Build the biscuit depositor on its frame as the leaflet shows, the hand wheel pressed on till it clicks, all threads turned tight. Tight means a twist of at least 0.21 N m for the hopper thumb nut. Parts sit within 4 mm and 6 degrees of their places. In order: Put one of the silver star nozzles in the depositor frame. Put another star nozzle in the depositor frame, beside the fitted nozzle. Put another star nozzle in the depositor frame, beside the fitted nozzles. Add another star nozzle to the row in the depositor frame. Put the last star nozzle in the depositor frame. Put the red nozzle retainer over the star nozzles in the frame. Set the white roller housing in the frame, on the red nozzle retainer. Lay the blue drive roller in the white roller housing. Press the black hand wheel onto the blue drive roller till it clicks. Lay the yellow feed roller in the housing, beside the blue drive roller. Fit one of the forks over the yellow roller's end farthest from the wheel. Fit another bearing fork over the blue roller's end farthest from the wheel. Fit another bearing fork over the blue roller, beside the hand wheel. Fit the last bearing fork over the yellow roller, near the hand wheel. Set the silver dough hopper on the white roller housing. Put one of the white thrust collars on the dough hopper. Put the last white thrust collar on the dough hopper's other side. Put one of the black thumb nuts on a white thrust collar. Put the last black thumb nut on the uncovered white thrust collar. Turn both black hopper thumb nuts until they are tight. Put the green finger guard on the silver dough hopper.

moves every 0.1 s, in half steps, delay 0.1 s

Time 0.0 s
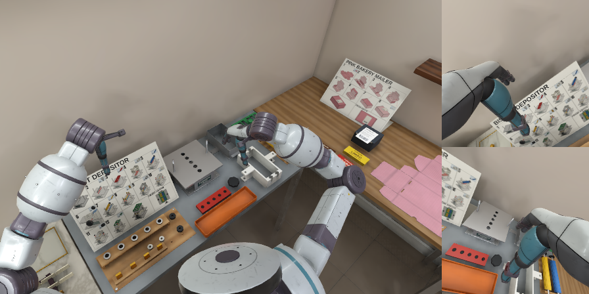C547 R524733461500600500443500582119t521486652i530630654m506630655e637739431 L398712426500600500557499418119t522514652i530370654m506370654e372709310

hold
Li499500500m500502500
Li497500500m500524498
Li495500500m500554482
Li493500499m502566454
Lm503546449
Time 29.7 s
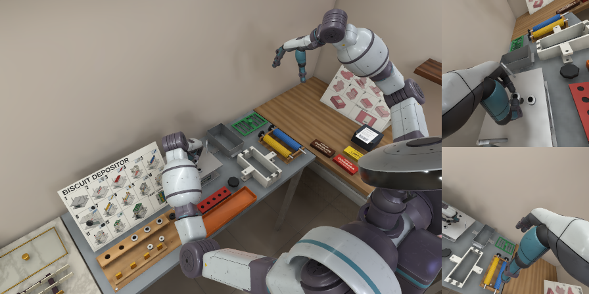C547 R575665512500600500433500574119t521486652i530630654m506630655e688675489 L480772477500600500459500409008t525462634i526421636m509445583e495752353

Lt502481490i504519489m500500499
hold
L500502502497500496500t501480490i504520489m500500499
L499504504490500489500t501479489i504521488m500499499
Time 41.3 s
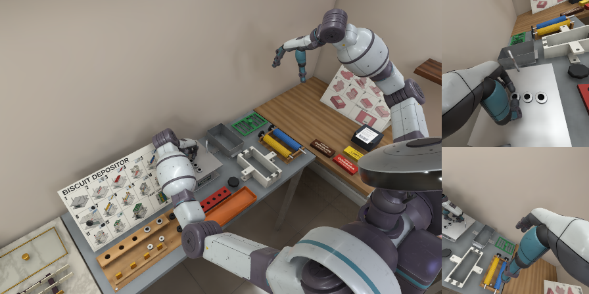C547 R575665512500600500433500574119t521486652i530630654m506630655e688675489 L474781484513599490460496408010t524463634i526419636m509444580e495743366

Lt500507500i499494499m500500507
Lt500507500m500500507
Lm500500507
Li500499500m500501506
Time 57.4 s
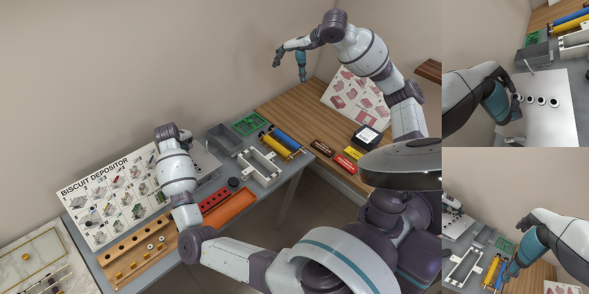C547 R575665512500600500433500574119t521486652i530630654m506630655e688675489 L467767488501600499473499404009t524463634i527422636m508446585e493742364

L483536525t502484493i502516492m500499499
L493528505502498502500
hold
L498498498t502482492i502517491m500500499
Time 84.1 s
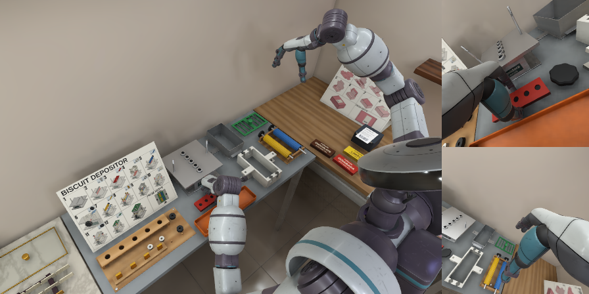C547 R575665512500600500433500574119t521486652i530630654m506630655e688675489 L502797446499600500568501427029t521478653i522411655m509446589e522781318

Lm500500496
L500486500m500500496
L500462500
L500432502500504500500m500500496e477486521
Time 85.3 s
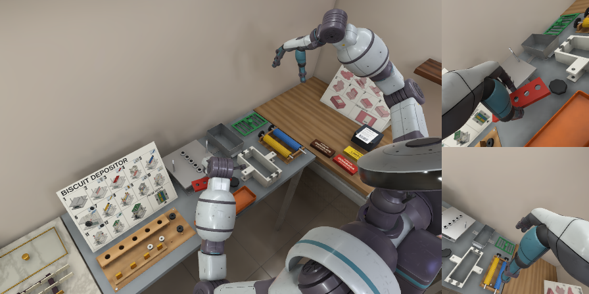C547 R575665512500600500433500574119t521486652i530630654m506630655e688675489 L501769450498600500538501408029t521477653i523411655m509444579e507772327

L494496515500538500500
L492500517500538498500
L489498522502538498500
L487498524502538498500
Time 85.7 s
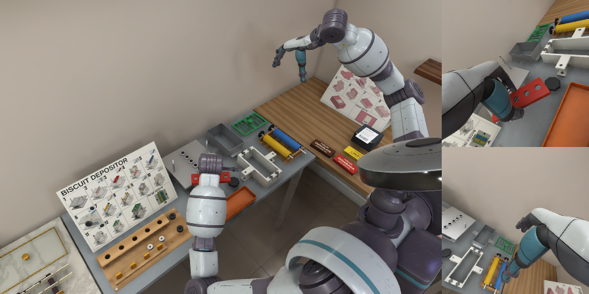C547 R575665512500600500433500574119t521486652i530630654m506630655e688675489 L500768453498600500511500401029t521477653i523411655m509444579e500767328

L483498526500536500500
L478500529500536500500
L476498532500538498500
L473496536500538498500
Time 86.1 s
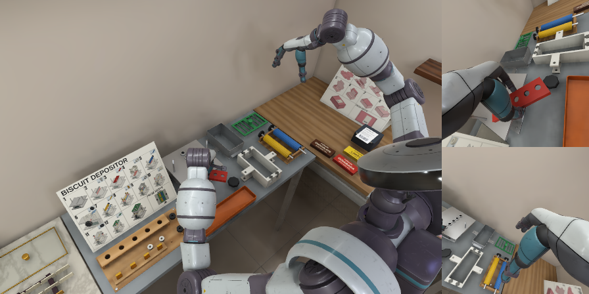C547 R575665512500600500433500574119t521486652i530630654m506630655e688675489 L495768460498600500480500402029t521477653i523411655m509444579e493759333

L467496541500536500500
L464496543500536500500
L460496548502536498500
L456494550502536498500
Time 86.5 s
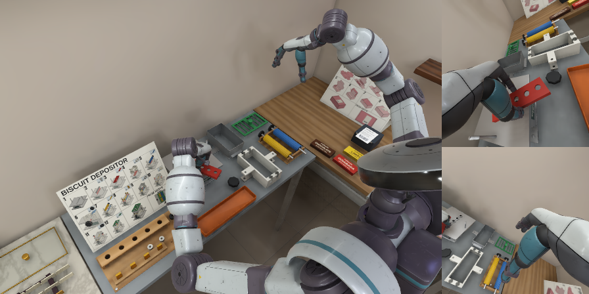C547 R575665512500600500433500574119t521486652i530630654m506630655e688675489 L489767468499600500457500410029t521477653i523411655m509444579e489753341

L455496553500538500500
L455498553500538502500
L457504552500536502500
L465514541500528500500
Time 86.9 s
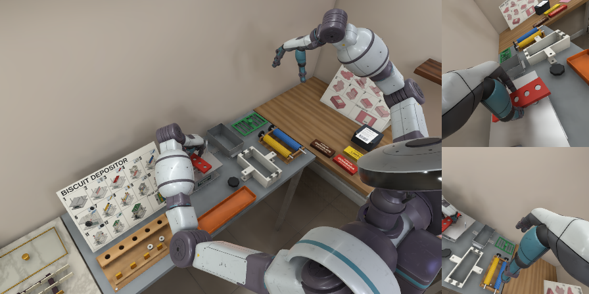C547 R575665512500600500433500574119t521486652i530630654m506630655e688675489 L479767479500600501433501426029t521477653i523411655m509444579e487741357

L479528525500516500500
L491530509500506502500
hold
hold
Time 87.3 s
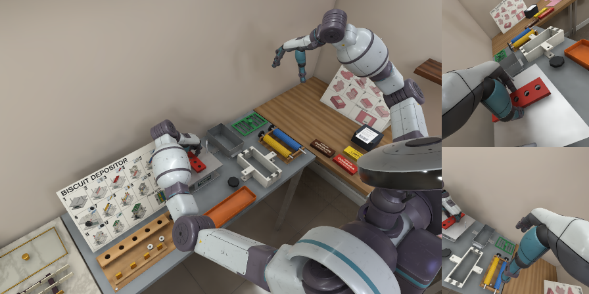C547 R575666512500600500433500574119t521486652i530630654m506630655e688675489 L475772484500600501425501433029t521477653i523411655m509444579e488734367

L500498498
hold
hold
L501506504
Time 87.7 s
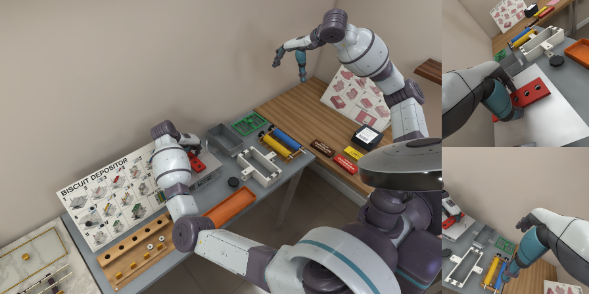C547 R575665512500600500433500574119t521486652i530630654m506630655e688675489 L475772484500600501426500433029t521477653i523411655m509444579e488734366

L503510504502500498500t503480497i502519496
L503510504
L500506500
L500506500
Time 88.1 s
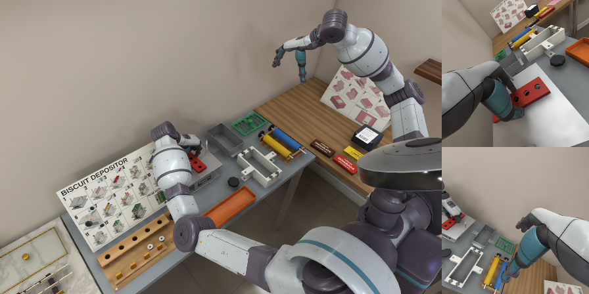C547 R575665512500600500433500574119t521486652i530630654m506630655e688675489 L475774485501600502426502433029t523477653i522411655m509444579e489735367

L500510500
L500512500
L500512500
hold
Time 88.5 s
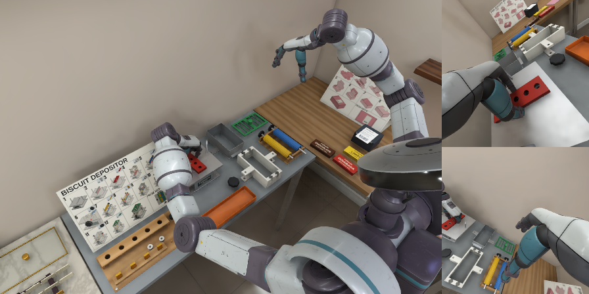C547 R575665512500600500433500574119t521486652i530630654m506630655e688675489 L475776485501600502426502433029t523477653i522411655m509444579e490735367

hold
hold
hold
L500494500
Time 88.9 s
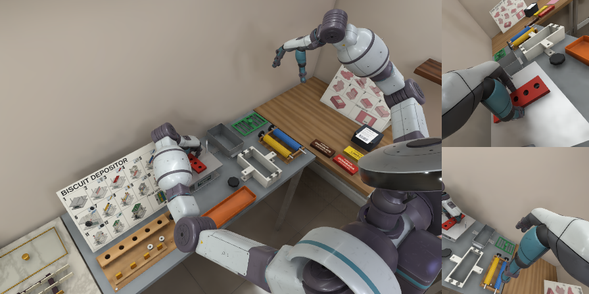C547 R575665512500600500433500574119t521486652i530630654m506630655e688675489 L475776485500600502426502433029t522477653i522411655m509444579e490735367

L500484500
L500484502
L500488500
Lt501480496
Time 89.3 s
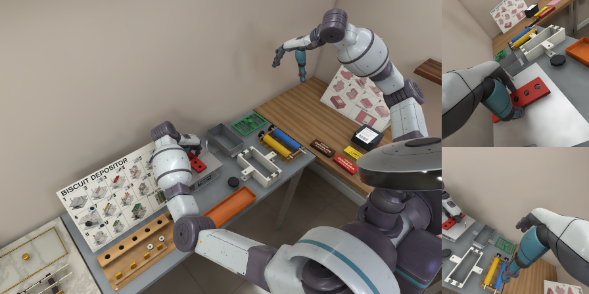C547 R575665512500600500433500574119t521486652i530630654m506630655e688675489 L475773485500600502426502433029t523477653i522411655m509444579e489735367

hold
hold
L498500500500502502500
L500500498503506504500
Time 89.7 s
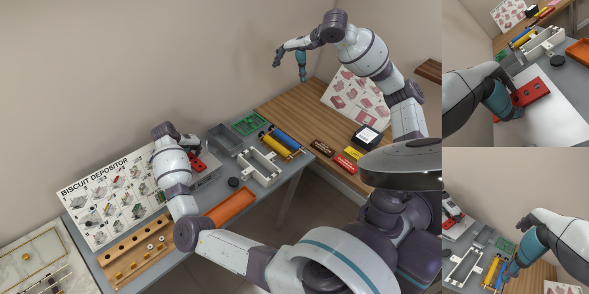C547 R575665512500600500433500574119t521486652i530630654m506630655e688675489 L475773485500600502426502433029t523477653i522411655m509444579e489735367

L499502496503504504500
L500504498
L500506500
L500508500
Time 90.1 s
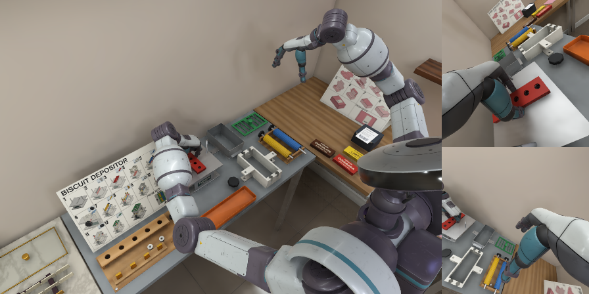C547 R575665512500600500433500574119t521486652i530630654m506630655e688675489 L475774484498600503424501435029t523477653i522411655m509444579e489735366

L500512500
L500512500
L500508500t500480496i503520495
hold
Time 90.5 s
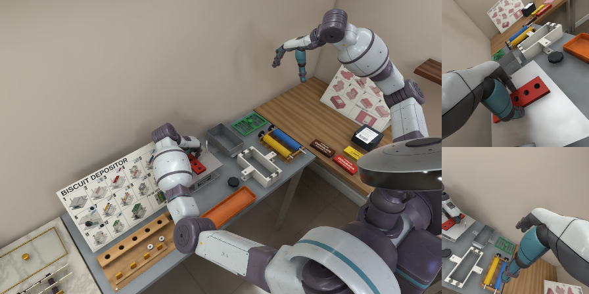C547 R575665512500600500433500574119t521486652i530630654m506630655e688675489 L475777484498600503424501435029t523477653i522411655m509444579e489736366

hold
hold
hold
Lt500490499i501510499
Lt501500500i500500501
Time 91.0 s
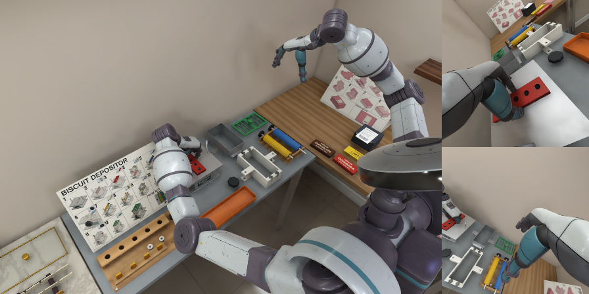C547 R575665512500600500433500574119t521486652i530630654m506630655e688675489 L475777484498600503424501435029t522478653i522411655m509444579e489736366

Lt500501500i500499500
hold
Lt500501500i500500499
Li500499500
Lt500504500i499495500m500500501
Lt500506500i499490500m500501506
Lt500504500i500493500m500500507
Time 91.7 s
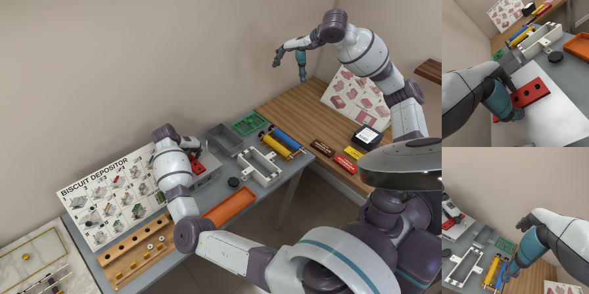C547 R575665512500600500433500574119t521486652i530630654m506630655e688675489 L475777484498600503424501435034t522481653i522407655m509444579e489736366

Lt500501500m500500507
Lt500499500m500500507
Lm500501506
L500488498
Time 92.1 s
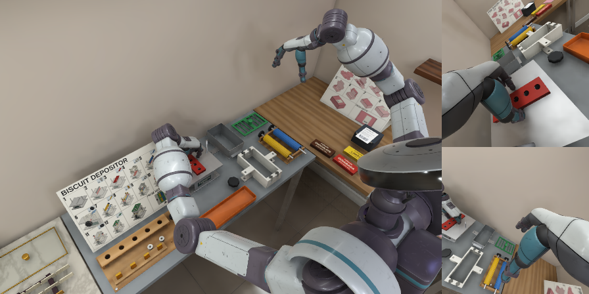C547 R575665512500600500433500574119t521486652i530630654m506630655e688675489 L475777484498600503424501435041t522484653i522401655m509445588e489736366

L499464494m500500502
L498450474500494500500
L496456440500484500500
L492474410500478498500
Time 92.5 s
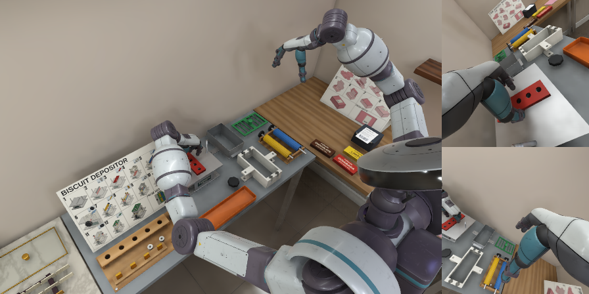C547 R575665512500600500433500574119t521486652i530630654m506630655e688675489 L475769481498600503426500432040t522484653i522401655m509446593e486738359

L488488397500474498500
L487496393498474498500
L487502393497474496500
L490502394499472496500
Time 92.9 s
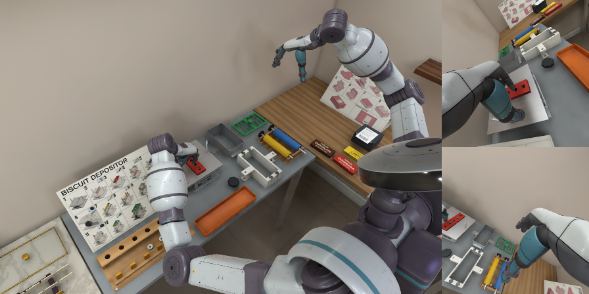C547 R575665512500600500433500574119t521486652i530630654m506630655e688675489 L473766462497600503438500421040t522484653i522401655m509446593e483746341

L490502394499472496500
L489502392498474498500
L489500392498474498500
L489502392497474496500
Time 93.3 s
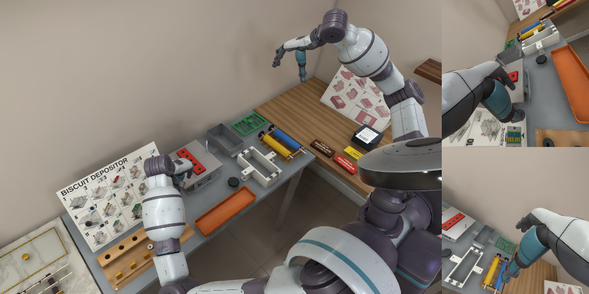C547 R575665512500600500433500574119t521486652i530630654m506630655e688675489 L470766436498600502458501409040t522484653i522401655m509446593e482753309

L488502395497474496500
L488502397500474498500
L490500394500474498500
L490500394498474498500
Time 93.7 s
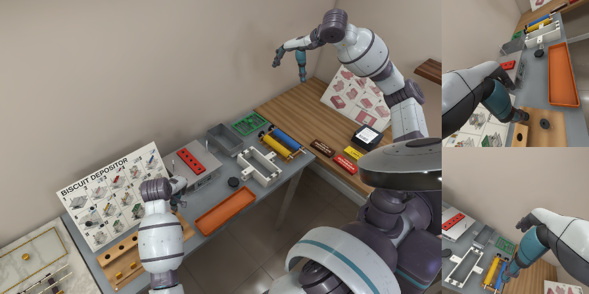C547 R575665512500600500433500574119t521486652i530630654m506630655e688675489 L468766413499600502477502403040t522484653i522401655m509446593e484753284

L490500394498474498500
L490502396498474498500e530484391
L490502398498474498500e534482396
L490500415498478498500
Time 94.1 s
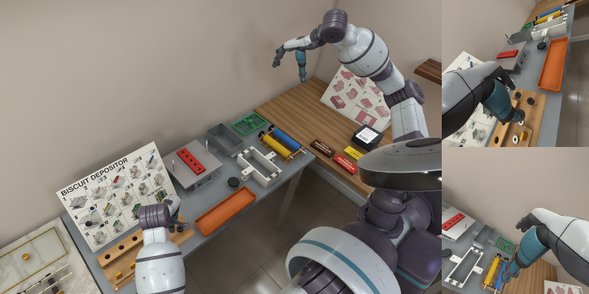C547 R575665512500600500433500574119t521486652i530630654m506630655e688675489 L466766393500600501494501400040t522484653i522401655m509446593e489751265

L493500436498484500500
L495502464498490500500
L498502486
hold
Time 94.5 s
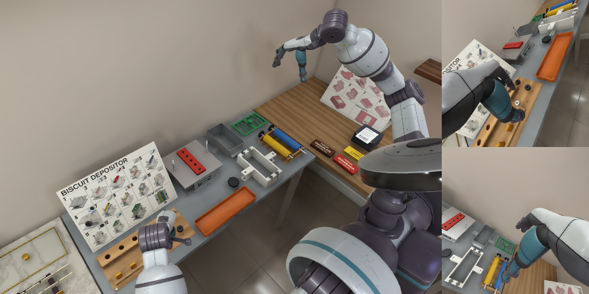C547 R575665511500600500433500574119t521486652i530630654m506630655e688675489 L465766379500600501507501400040t522484653i522401655m509446593e494747250

hold
hold
R500500498
R497502496498500500500
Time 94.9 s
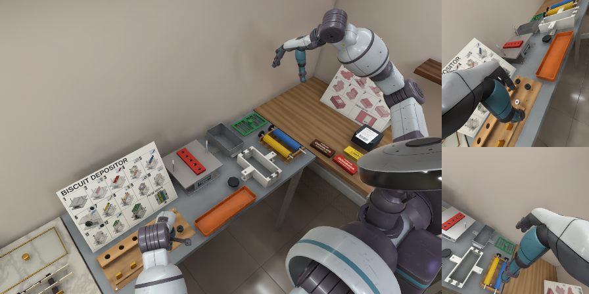C547 R575665512500600500433500574119t521486652i530630654m506630655e688675489 L464766379500600500507500400040t522484653i522401655m509446593e494747250

R493508495496498503500
R487516492492496503500
R480520487488494504500
R475524483487492506500e500506500
